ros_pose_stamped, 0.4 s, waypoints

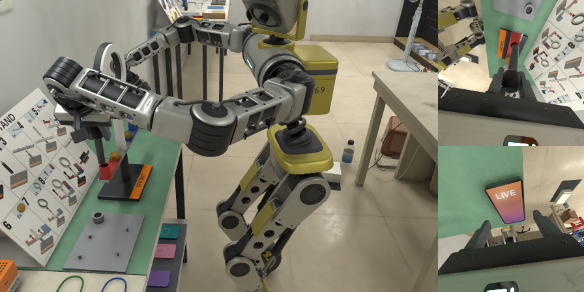R 423 -277 856, -49 7 -87, -15 -99 0, 90. L 517 224 1044, -8 -49 -87, 99 -16 0, 30. Base. Camera 324 1006 1472, -11 -85 -52, -99 12 1
right_pose: {position: {x: 0.4234, y: -0.2770, z: 0.8562}, orientation: {x: -0.963, y: 0.071, z: 0.258, w: 0.019}}
right_gripper: {position: 0.0902}
left_pose: {position: {x: 0.5165, y: 0.2240, z: 1.0437}, orientation: {x: 0.737, y: 0.626, z: -0.196, w: 0.167}}
left_gripper: {position: 0.0301}
base: {forward: 0.0000, left: 0.0000, turn_left: 0.000}

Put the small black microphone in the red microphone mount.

right_pose: {position: {x: 0.4236, y: -0.2760, z: 0.8553}, orientation: {x: -0.963, y: 0.071, z: 0.258, w: 0.019}}
left_pose: {position: {x: 0.5143, y: 0.2223, z: 1.0377}, orientation: {x: 0.736, y: 0.625, z: -0.197, w: 0.167}}
left_gripper: {position: 0.0000}
